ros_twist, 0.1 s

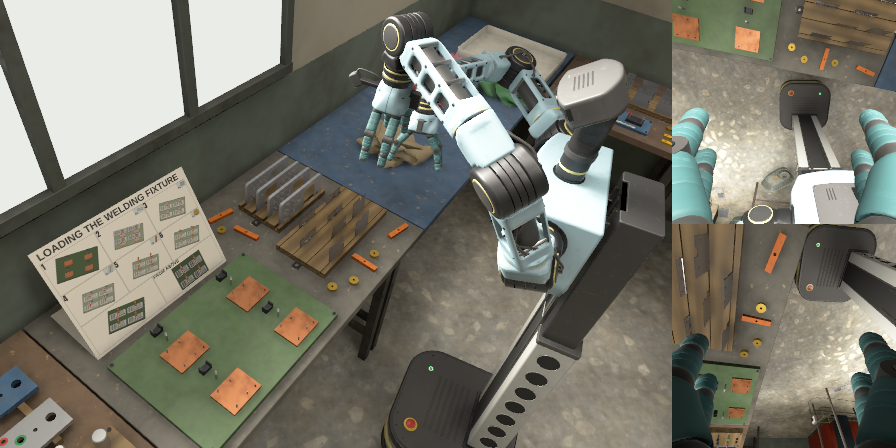R 404 -131 289, -10 26 -96, -99 -10 8, 112, tips 19 -66 131, 19 66 131, -19 66 131, -19 -66 131. L 419 182 537, 0 0 -100, 0 -100 0, 112, tips 19 66 131, 19 -66 131, -19 -66 131, -19 66 131. Base. Camera 208 1023 1139, 23 -67 -70, -90 -42 10

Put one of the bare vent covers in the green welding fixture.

right_twist: {linear: {x: 0.049, y: -0.103, z: -0.007}, angular: {x: -0.45, y: -0.14, z: -0.17}}
right_gripper: {position: 0.112}
right_thumb: {thumb_x: 0.000, thumb_y: 0.000, thumb_z: 0.000}
right_index: {index_x: 0.000, index_y: 0.000, index_z: 0.000}
right_middle: {middle_x: 0.000, middle_y: 0.000, middle_z: 0.000}
right_ring: {ring_x: 0.000, ring_y: 0.000, ring_z: 0.000}
left_twist: {linear: {x: 0.000, y: -0.003, z: -0.001}, angular: {x: 0.00, y: 0.00, z: 0.00}}
left_gripper: {position: 0.112}
left_thumb: {thumb_x: 0.000, thumb_y: 0.000, thumb_z: 0.000}
left_index: {index_x: 0.000, index_y: 0.000, index_z: 0.000}
left_middle: {middle_x: 0.000, middle_y: 0.000, middle_z: 0.000}
left_ring: {ring_x: 0.000, ring_y: 0.000, ring_z: 0.000}
cmd_vel: {linear: {x: 0.000, y: 0.000}, angular: {z: 0.00}}
